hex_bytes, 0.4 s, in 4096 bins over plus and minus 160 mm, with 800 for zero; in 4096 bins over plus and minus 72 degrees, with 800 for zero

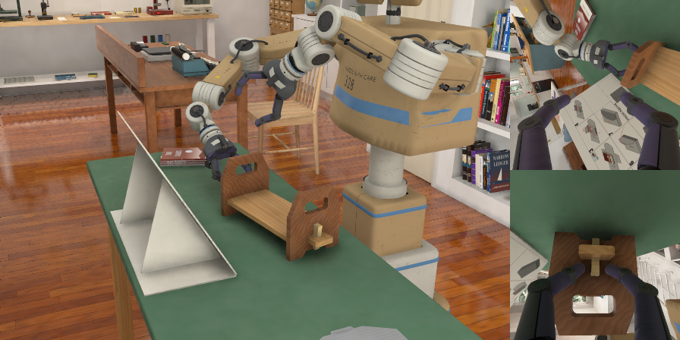R -40 549 1368, 49 58 -65, 80 -1 59, 29, tips 0 -23 145, 0 23 146. L -13 331 1318, -60 66 45, 54 75 -38, 71, tips 0 45 146, 0 -43 146. Base. Camera 615, 0 35 94, 100 0 0

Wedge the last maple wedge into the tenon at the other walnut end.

7FD8037A2800800800BDC8008008008007F38038138067C68008008006D4800800800800800800800800800
